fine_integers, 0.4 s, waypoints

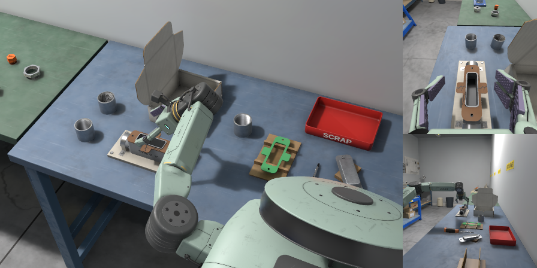R 537 610 122, -2 73 -69, 100 4 0, 99. Base. Camera -361 -51 1249, 60 33 -72, 44 -90 -5
53686,60986,12238,-17045,-17722,-7368,9950,0,0,0

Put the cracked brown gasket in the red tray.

54229,60957,7320,-17163,-17608,-7433,9949,0,17,1
